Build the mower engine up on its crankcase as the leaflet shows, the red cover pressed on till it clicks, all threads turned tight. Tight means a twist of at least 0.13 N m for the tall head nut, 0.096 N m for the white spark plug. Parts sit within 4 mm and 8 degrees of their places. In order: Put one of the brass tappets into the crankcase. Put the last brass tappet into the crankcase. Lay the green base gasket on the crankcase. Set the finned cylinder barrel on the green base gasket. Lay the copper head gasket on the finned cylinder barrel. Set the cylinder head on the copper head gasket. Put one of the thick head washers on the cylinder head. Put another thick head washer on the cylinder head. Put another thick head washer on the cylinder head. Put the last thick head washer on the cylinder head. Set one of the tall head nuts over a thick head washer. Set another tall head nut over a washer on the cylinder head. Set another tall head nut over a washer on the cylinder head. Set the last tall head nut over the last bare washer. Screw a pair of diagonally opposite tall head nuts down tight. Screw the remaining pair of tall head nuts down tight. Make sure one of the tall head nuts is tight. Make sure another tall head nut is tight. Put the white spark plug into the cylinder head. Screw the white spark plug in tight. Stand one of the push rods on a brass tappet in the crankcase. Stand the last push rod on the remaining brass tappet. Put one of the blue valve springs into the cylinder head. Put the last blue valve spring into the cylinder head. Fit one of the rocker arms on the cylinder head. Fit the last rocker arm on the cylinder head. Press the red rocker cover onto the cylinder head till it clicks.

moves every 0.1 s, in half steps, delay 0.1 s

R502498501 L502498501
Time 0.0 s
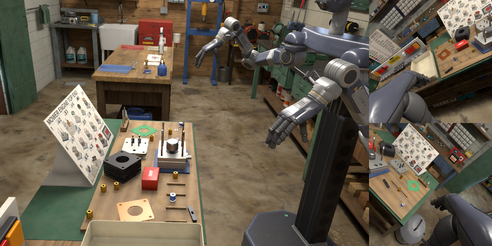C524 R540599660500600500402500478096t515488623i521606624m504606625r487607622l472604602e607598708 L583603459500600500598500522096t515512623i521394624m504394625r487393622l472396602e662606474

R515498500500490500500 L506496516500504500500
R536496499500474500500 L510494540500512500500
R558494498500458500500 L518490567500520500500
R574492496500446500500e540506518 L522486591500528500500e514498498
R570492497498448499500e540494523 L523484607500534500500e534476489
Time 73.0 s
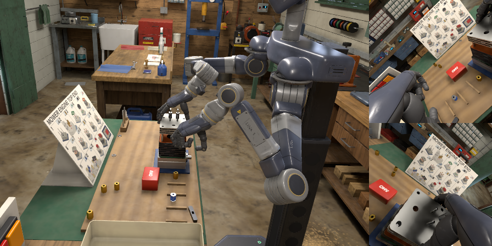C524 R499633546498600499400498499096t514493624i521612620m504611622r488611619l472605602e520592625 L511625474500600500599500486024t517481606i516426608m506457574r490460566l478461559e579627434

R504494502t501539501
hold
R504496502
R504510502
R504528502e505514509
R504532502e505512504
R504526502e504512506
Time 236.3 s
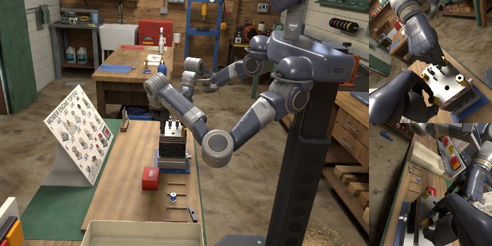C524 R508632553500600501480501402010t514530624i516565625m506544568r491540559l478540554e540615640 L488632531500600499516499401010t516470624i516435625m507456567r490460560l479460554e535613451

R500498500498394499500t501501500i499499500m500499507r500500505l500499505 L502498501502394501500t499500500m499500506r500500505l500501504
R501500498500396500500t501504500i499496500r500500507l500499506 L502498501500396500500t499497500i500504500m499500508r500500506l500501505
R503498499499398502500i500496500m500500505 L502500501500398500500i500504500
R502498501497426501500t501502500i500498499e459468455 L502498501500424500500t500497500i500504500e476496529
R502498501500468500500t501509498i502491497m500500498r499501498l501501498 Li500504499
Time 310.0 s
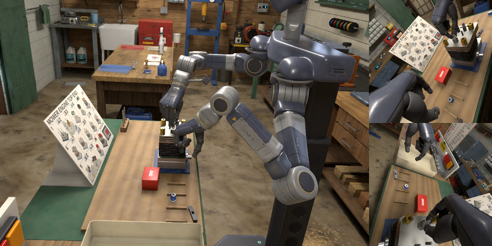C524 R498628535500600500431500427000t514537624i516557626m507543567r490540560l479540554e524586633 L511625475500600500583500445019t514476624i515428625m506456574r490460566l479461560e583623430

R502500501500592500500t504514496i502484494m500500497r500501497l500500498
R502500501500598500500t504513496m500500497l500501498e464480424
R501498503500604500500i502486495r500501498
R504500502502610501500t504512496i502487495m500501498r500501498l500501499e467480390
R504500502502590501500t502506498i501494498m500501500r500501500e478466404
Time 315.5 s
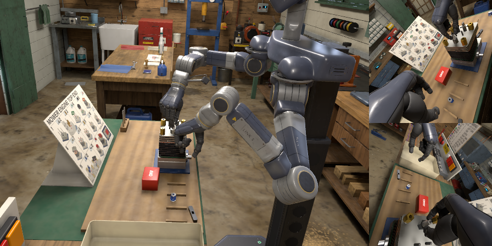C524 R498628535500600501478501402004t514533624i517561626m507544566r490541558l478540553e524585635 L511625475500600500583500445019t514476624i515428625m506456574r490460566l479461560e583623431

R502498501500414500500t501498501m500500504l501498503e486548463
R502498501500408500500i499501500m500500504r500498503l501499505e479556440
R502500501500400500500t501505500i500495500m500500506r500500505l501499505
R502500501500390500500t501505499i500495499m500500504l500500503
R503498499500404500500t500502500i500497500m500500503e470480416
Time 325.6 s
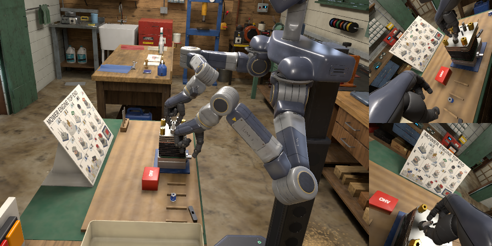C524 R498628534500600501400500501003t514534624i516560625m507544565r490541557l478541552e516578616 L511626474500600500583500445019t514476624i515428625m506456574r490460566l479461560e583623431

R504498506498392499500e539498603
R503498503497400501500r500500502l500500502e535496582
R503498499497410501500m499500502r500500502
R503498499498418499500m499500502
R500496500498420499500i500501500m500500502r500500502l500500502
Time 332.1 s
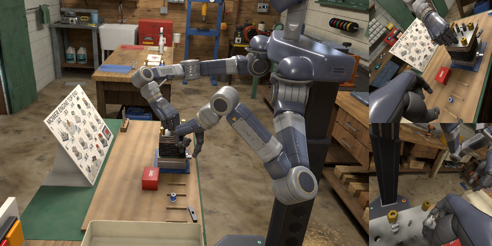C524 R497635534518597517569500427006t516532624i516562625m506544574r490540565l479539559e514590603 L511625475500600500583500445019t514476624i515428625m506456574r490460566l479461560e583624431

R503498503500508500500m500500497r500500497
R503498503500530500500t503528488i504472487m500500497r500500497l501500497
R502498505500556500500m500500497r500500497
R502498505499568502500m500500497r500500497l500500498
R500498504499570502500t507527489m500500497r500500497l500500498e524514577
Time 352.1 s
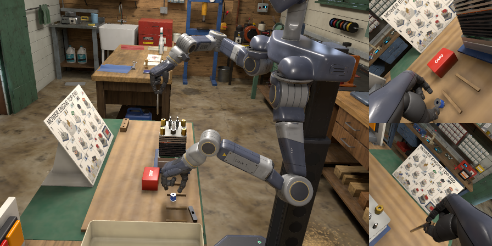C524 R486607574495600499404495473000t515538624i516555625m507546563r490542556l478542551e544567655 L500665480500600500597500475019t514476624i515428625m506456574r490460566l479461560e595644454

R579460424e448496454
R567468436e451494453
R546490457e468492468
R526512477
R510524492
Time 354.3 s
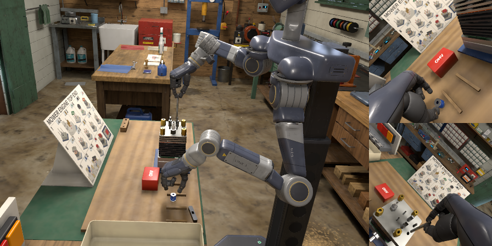C524 R501607560494600499404494473000t515538624i516555625m507546563r490542556l478542551e534567646 L500665479500600500597500475019t514476624i515428625m506456574r490460566l479461560e594644454

R503502499
R503506499
R504510500501500498500
R504510500
R504510500
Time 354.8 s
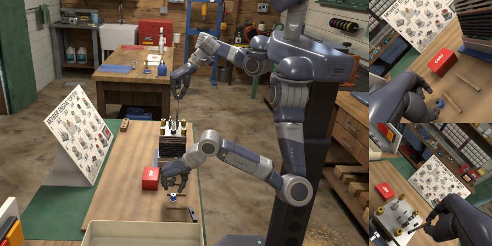C524 R501609559495600499404495473000t515538624i516555625m507546563r490542556l478542551e533568646 L500665479500600500597500475019t514476624i515428625m506456574r490460566l479461560e594644454

R504510500498500499500
R502510501
R502510501
R502510501
R502510501
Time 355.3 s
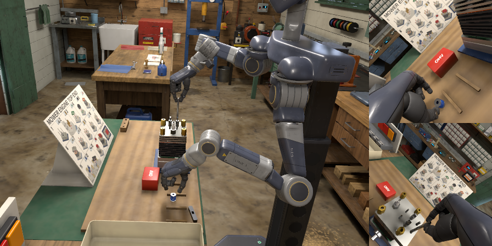C524 R502612559496600498404495473000t515538624i516555625m507546563r490542556l478542551e533570646 L500665479500600500597500475019t514476624i515428625m506456574r490460566l479461560e594644454

R504508502
R504504502
hold
hold
R503524499e499508502 L502512501
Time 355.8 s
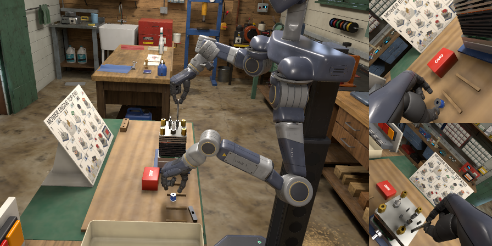C524 R502613559496600498404495473000t515538624i516555625m507546563r490542556l478542551e533571646 L500665479500600500597500475019t514476624i515428625m506456574r490460566l479461560e594644454

R503548499e499518502 L504524500
R502558501e500528504 L504526500497498501500
R502560501e499534502 L504520502t501497500i500503500
R502556501e497530501 L502512501500500500500t501496500
R503546499 L502506501i500503500
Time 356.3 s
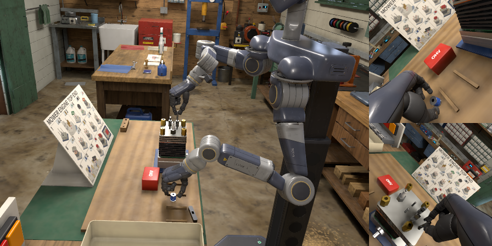C524 R502629559496600498404496473000t515538624i516555625m507546563r490542556l478542551e533578647 L500671479500600500597500476016t515474624i515430625m506456574r490460566l479461560e597646457

R503524499 Lt500497500i500503500
Rt501508497i501492497r500501500 Lt500497500i500503500
Rt500503499i500497499 Lt500497500i500504500
R502496501t500499500i500501500r500499500 Lt500497500i500504500
Rt500498500i500502500r500499500 Lt500497500i500504500
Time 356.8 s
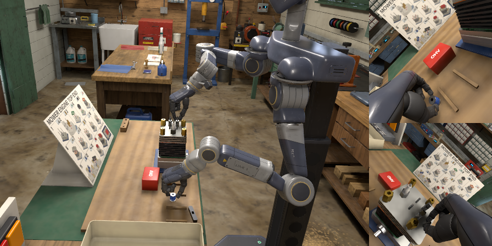C524 R502632559496600498404495473000t515537624i516556626m507546563r490542556l478542551e533580647 L501671480500600500597500476009t515469624i515435626m506456574r490460566l479461560e597646457

R501494503500498500500t500497500i500503500 L502494501i500504500
R501476507500496500500t500497500i499503500 L501472507t500499500i500502499
R504464520500492500500t500497500i499504500m500500502r500499502l500499501 L501444518t500495499i501506498m500500499r500500499l500500499
R506490553503474499500t500497500i499504500m500498507r500498503l501497503 L498422543t500491497i501509497m500500497r500500497l500500497
R509528586503458499500t500497500m500499504r500499506l501498505e623512591 L495410568l501500497e419476465
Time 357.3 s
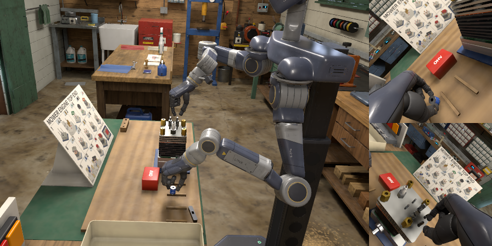C524 R502628565496600499407496464006t515532624i515561625m507545566r490540558l478540552e541578654 L500661484500600500597500476007t515468624i516437625m506456573r490460564l478461558e590644454

R509544596501452498500i500503500m499499506e638498583 L494412576t501490497i501510497m500500497r500500497e404468465
R508542594499454497500m499500505r500500503l500500502e623488558 L495420574m500500497r500500497l501499498e396464472
R507540587500458500500t501497500i500502500m500500505r500500502l500500502e602484538 L495426568i502511497m500500497l500500498e392460481
R505538581502460501500m500500502r500500502 L494428561t501490497m500500497r500500497l500500498
R504536579502460501500t500498500m500500502r500500502l501500502 L493430558m500500497l500500498
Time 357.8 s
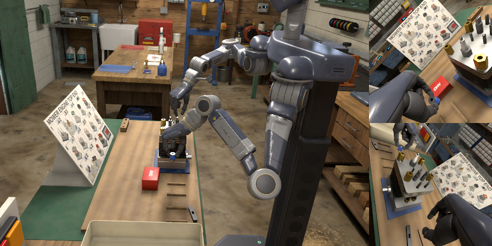C524 R504640590498600499430498429011t515528624i515565626m506544573r490540564l478539557e572577669 L498638504500600500597500476006t515468624i516438625m506456568r490460560l479460555e562634448

R506538584500456500500t500498500i500502500r500500502e562588504 L494426566m500500497r500499497l500499498
R509544592501452498500l500500502e548600496 L495418573
R510548599503448499500t500498500i500503500r500500501e526566492 L494414581m500500497l500499498e383408535
R509550605503444499500t500498500l500500501e503536493 L491412586e388374528
R507550604503444499500t500497500i500502500e485522493 L492442591m500499498r500499499e411370526
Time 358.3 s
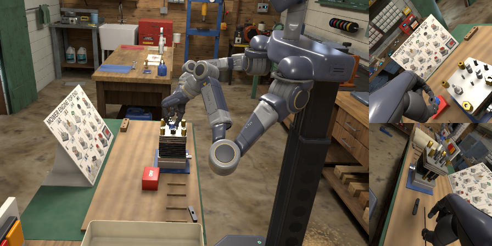C524 R506654619500600498473498404015t515526624i516568626m506544575r490540566l478539560e583596668 L496614528500600499597500476006t515468624i516438625m506456563r490459557l478459552e531610456

R507548600503446499500t500498500e470514493 L491500597e443422542
R507546580503456499500t500498500i499502500e466510493 L492538584e470482550
R505544551504472500500e472508494 L496546557r499499499e487512538
R503532523504486500500 L499544530
R502512505 L502536510
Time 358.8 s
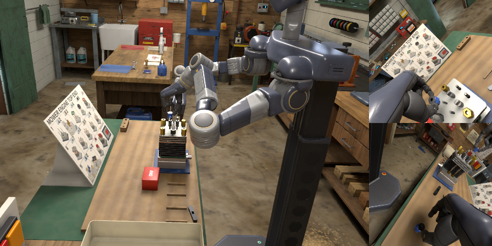C524 R507665635500600499501499400018t515523624i515570626m506544575r490540566l479539560e578600666 L494623545500600499597500476006t516468624i516438625m506455562r490458556l478459551e522602466

R503500499502498501500 L503522499
L503510497
L503502499
hold
hold
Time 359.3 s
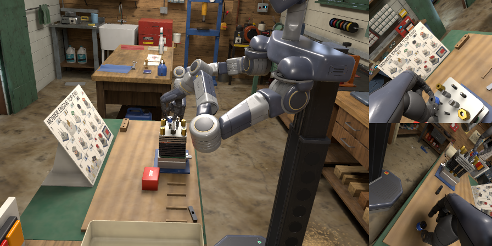C524 R507665635500600500502500400019t515523624i515570626m506544575r490540566l479539560e577600666 L494626545500600500597500476006t516468624i516438625m506455562r490458556l478459551e523604466

hold
hold
R502496495 L502498495
hold
hold
R501498498
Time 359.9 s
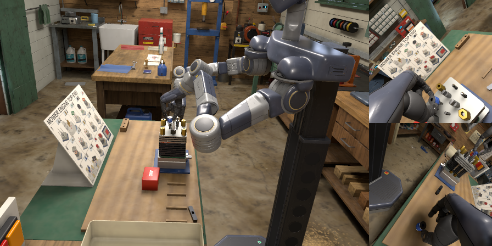C524 R507665635500600500502500400019t515523624i515570626m506544575r490540566l479539560e577600666 L494626545500600500597500476006t516468624i516438625m506455562r490458556l478459551e523604465

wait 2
L503502499499500502500
L504508500
L506510501501500503500
L505510498501500503500
L503510497
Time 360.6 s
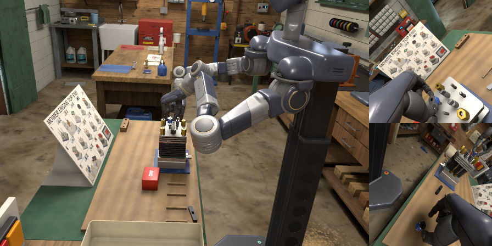C524 R507665635500600500502500400019t515523624i515570626m506544575r490540566l479539560e577600666 L494627545498600500597502476006t516468624i516438625m506455562r490458556l478459551e524606465

L503510499
L503510499
L502510496
L502508496
hold
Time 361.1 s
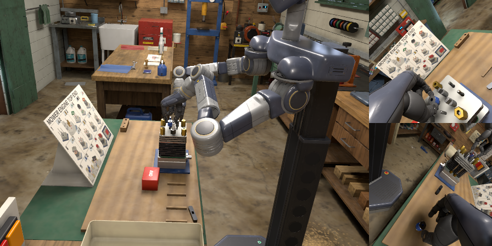C524 R507665635500600500502500400019t515523624i515570626m506544575r490540566l479539560e577600666 L494630545498600500597502476006t516468624i516438625m506455562r490458556l478459551e525608465

L503500499
hold
hold
R503512499 Lt501493498i501507498
R503524499 L503496497t500498500i500502500
R503526497 Lt500501500i500499500
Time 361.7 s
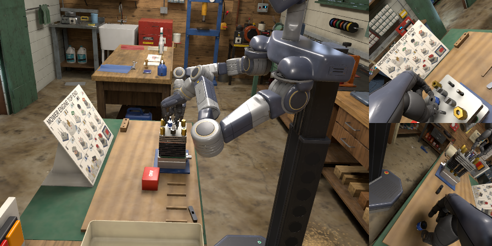C524 R507668635500600500502500400019t515523624i515570626m506544575r490540566l479539560e577601666 L495631545498600500597502476007t516468624i516437625m506455562r490458556l478459551e525608465

R505522498t500504500i500495500 L502492496t500502500i500498500
R503514499t500505500i500494500 L503470493t500503500i500497500e492480498
Rt500505500i500494500 L506446481500498500500i500498500e489468495
Rt500504500i501494500 L518438447499492497500t500502500m500501504r500500503l500501502e500472476
R503500497t500504500i501494500 L526448413500486496500t500502500m500502507r500501504l501502505e516468441
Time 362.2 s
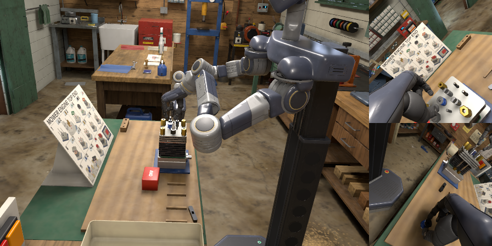C524 R507671635500600500502500400009t515529624i515563626m506544574r490540566l479539560e577603665 L496621540499600499598501478012t515472624i516434625m506455563r490458557l478459552e524603462

Rt500504500i501494500 L531488393501482498500m500501509r500502507e541470406
Rt500501500i500497499 L532530387500482500500m500500504e568504399
Rt501505498i501494497m500500499r500500499l500500499 L531558389500482500500i499500500m500499504r500499503l500500502e593540408
R501494498t501510497i501490496m500500497r500500497l501500497 L531570393501482498500m500500502r500500502l500500502e612554419
R501470498t501512497i501489497 L532572396499484497500m500500502r500500502e627552428
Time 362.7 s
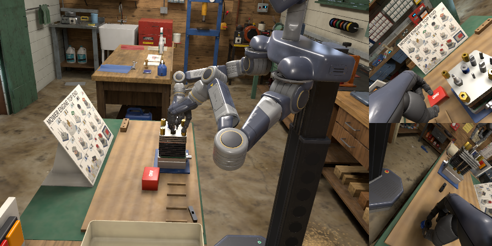C524 R507671635500600500502500400007t515530624i516559625m506544573r490540565l479539558e577603665 L504629510500600500600500495013t515473624i515433626m507457572r490459564l478461557e545607437

R502444492500502500500m500500497r500500497l501501497 L531572398498484499500m500500502l500500502e640544439
R500432461500510500500t501511497i502490497m500500497r500500497e506468511 L531572398500482500500r500500501e651536453
R498428427500518500500m500500497r500500497l500500498e507470510 L532572396500482500500r500500501e658524467
R497428406500524500500m500500497r500500497l500500498e501474507 L531572393500484500500e658510482
R496428399500526500500e491472505 L528572394500484500500e647498497
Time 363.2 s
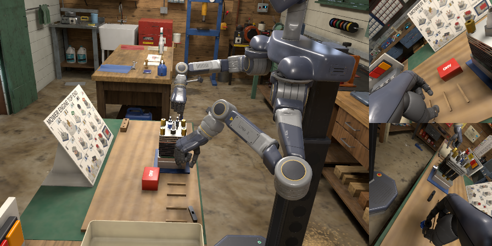C524 R506653621500600500489500401006t515531624i516559626m506544568r490540560l479540554e579595668 L512650482500600500599500511013t515473624i515433626m507457574r490460566l478461559e587615425

R495430395500526500500m500500497r500501497l500501498e480468504 L529570397500482500500l501500500e629488506
R495430395500526500500e469462501 L528566405500484500500e594458497
R495430395498528499500m500500497l500501498e459454499 L520560432500488500500e545444483
R495428395497528501500e448446494 L513548462e510452483
R495428395497526501500m500501498r500501499l500501499e439436485 L505526485e498476490
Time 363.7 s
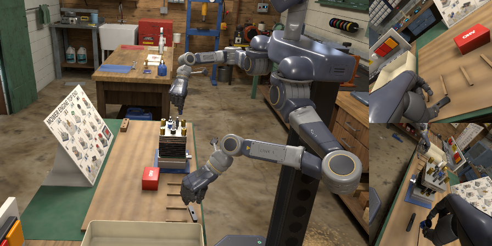C524 R504632589500600501462501407006t515531624i516560626m507544564r490541557l478541551e569583668 L517668460500600500597500522013t515473624i515433626m507457574r490460566l479461559e608605422

R495430396498526499500e429426477 L502508496499498502500e497494497
R497432395500528500500 Le498500499
R498436394500528500500m500500499r499502499e417434451
R497456386497528501500e403484438
R495482386497530501500e398498425
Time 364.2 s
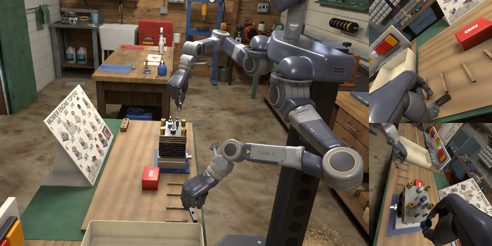C524 R502617558500600500440500420007t515531624i516560626m507545563r490543556l478542551e545566656 L517668460500600500597500523013t515473624i515433626m507457574r490460566l479461559e608604422

R495502405498526499500e417484422
R497516430500522500500
R500524461
R503526484
R503528499497502501500
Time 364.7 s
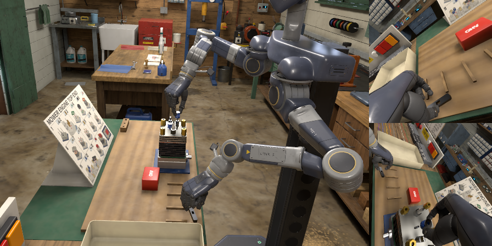C524 R501621544500600501431501428007t515531624i516560626m507545563r490543556l478542551e530564641 L517669460500600500597500523013t515473624i515433626m507457574r490460566l479461559e608604422

R503528503
R503516503 L502498501
R502504501
hold
hold
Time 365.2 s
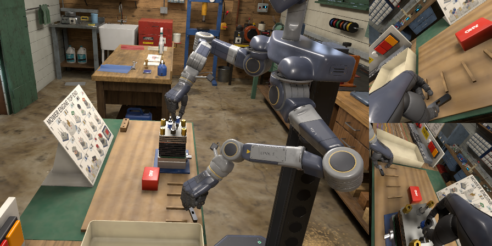C524 R501625544500600500430500428007t515531624i516560626m507545563r490543556l478542551e530567642 L517668460500600500597500523013t515473624i515433626m507457574r490460566l479461559e608604422

Rt502511497
hold
R502500505 L501498503
L502498505
R503500503 L502500505
hold
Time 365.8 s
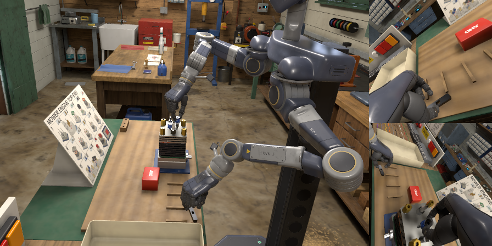C524 R501625545500600500430500428007t516531624i516560626m507545563r490543556l478542551e530567642 L517668461500600500597500523013t515473624i515433626m507457574r490460566l479461559e608605422

hold
hold
R504502502502500501500
R504506500
R504510500503500503500
R504512500
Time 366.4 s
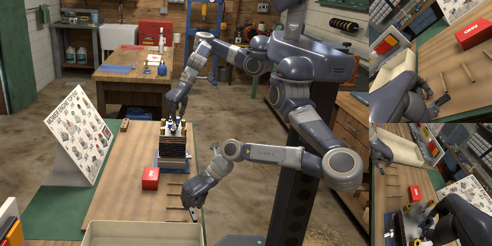C524 R501627545499600501430500428007t516531624i516560626m507545563r490543556l478542551e530567641 L517668461500600500597500523013t515473624i515433626m507457574r490460566l479461559e608605422

R502510501
R502510501e499500502
R502510501
R504510502
R504508502
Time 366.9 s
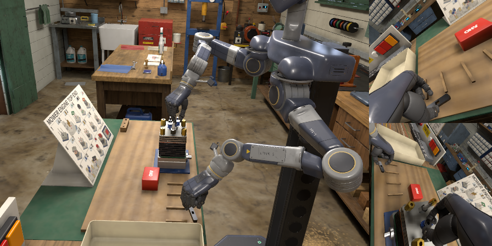C524 R501630545499600502430500428007t516531624i516560626m507545563r490543556l478542551e529568641 L517668461500600500597500523013t515473624i515433626m507457574r490460566l479461559e608605422

hold
hold
Rt502510497i501491497 L502510501
R501498503t501504499i500496499 L504522502e492500498
Rt500499500i500501500 L504524502e485494495
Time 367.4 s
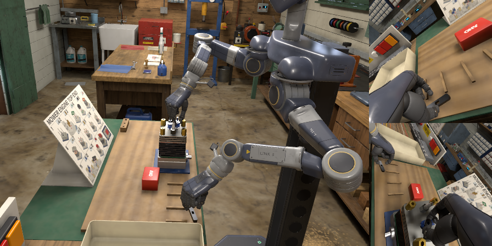C524 R501631545498600502430500428007t516531624i516560626m507545563r490543556l478542551e529568641 L517671461500600500597500523013t515473624i515433626m507457574r490460566l479461559e607605422

R502494501t499498500i500501500 L502520501t500497500i501505500e487494494
R503474503t500497500i500502500 L502512501t500496500e492500498
R504452511t500496500i500503500 L502504501i501506500e496502500
R508448541500502500500t500496500i500506500m500500502r500499502l500499501 L504500502t499497500i500506500e497502501
R512458574498506499500t499499500i499504500m500499507r500498506l500499503 Lt499497500i500505500e497500501
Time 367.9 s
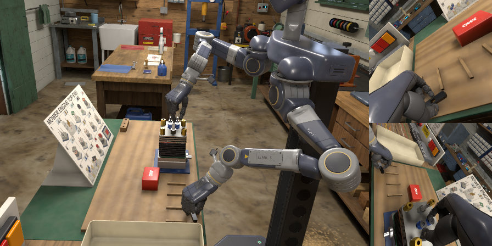C524 R502624547498600502430500429013t516526624i516564626m507545563r490543556l478542551e533564645 L517674460500600500597500523006t515469624i516439626m507457574r490460566l479461559e606604422

R514476599498508499500m500499505r500499504e580528580 Lt500497500i500506500
R515490612498510499500t500501500m500500503r501497504l501498505e595546581 Lt501498500i501504499
R517502618499510497500t500501500m500500502r501498504l501499503e611538575 Lt501491497i502511496m500500498r500500498l500500499
R518508616501508498500t500501500l500500503e618530560 L501496503t502484495i503516493m500500497r500500497l500500497
R517512613501508498500m500500502r500500502l500500502e623532549 L498474514500502500500t502481493i503517492m500500497r500500497
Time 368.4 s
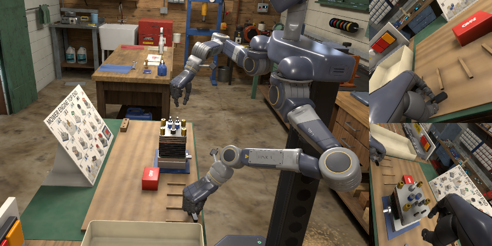C524 R506620575499600500424500435014t515526624i515567626m507544569r491539563l478539557e562572665 L517674461500600500597500523003t515468624i516444626m507456573r490459565l479461559e606604422

R517512613500510500500m500500502r499500502e622532531 L493448530i503518493m500500497r500500497l501499497
R516510610500510500500m500500502r499501502l501499502e614530521 L486430555500504500500t502481494m500500497r500500497
R514510603501508498500m499500502e599524510 L479420580500506500500t502482494m500500497r500500497l501499498
R510512579501506498500m499500502 L476416592499506497500m500500497r500500497l500500498
R506514549500504500500m500500502 L477416595501508498500e368508510
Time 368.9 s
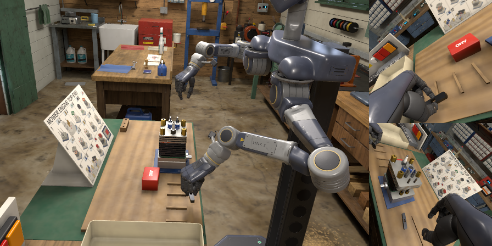C524 R510623605500600500419500441014t515527624i515567626m506544572r490540566l479539560e591580670 L514657475500600500598500520002t515467624i517443626m507456568r490460560l479460554e587605420

R503510523m500500502 L477418593500508500500m500500497r500499497l500500498e360496522
L478418591500506500500e351488537
L478416591500506500500m500500497l500499498e348478554
L477416593500508500500e357468569
L477416593500508500500m500499498r500499499l500499499e369444579
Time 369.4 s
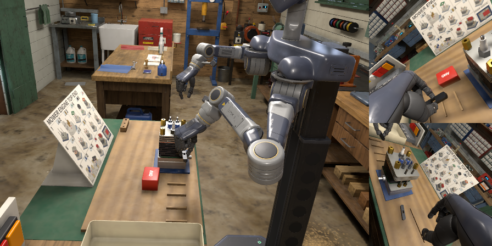C524 R510625609500600500418500442013t515527624i515567626m506543574r490540566l479539560e594582670 L506632504500600500599500512002t515467624i517443626m507456564r490459557l478459551e547601432

L477418593500506500500e386398571
L477426599500508500500e406366576
R504498500e498500499 L476438606500508500500e425392587
Re498500499 L473468611502508501500e438448602
L472498615502508501500e448486599
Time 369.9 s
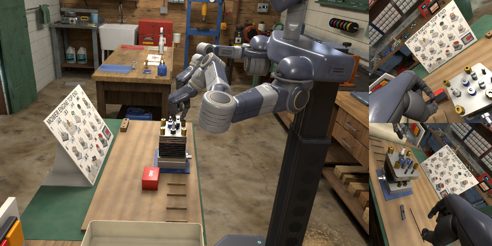C524 R510625610500600500418500442013t515527624i515567626m506543574r490540566l479539560e594581670 L500615529501600499600499506002t515467624i517443626m507455563r490458556l478458551e522575456

L474520600500508504500e462502588
L480530581499508506500e475512570
L489530552e486516546
L495526526503502503500e494516523
L498516508e498510508
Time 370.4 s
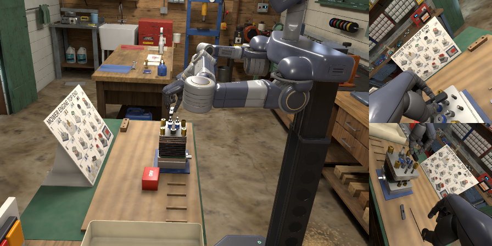C524 R510625610500600500418500442013t515527624i515567626m506543574r490540566l479539560e594581670 L494622553498600500600502500002t515467624i517443626m507455563r490458556l478458551e516577474

hold
hold
Lt504482494r499499499
hold
hold
